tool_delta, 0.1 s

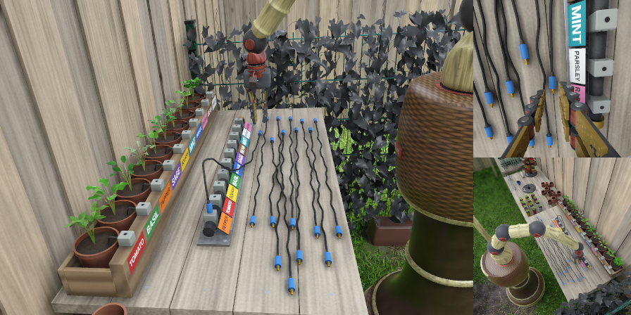R 48 510 1321, 1 100 5, -99 0 16, 22. Base. Camera 579, -3 45 89, 100 7 0

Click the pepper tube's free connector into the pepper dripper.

R497501505500498503500 B500500500
